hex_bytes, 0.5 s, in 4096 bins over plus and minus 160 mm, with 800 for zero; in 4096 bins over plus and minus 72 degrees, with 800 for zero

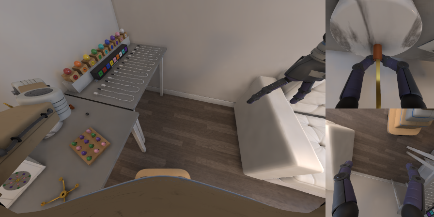R 376 279 243, 0 100 0, -100 0 0, 126, tips 0 -74 146, 0 74 147. L -696 527 293, -64 76 -7, 12 0 -99, 0, tips 0 2 143, 0 -4 145. Base. Head 0 53. Camera 581, 0 80 60, 100 0 0

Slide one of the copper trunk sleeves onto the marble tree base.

8047F78028008008000008008008008008008008107FF7F78047FC808FFF800800800800800800800800800800800
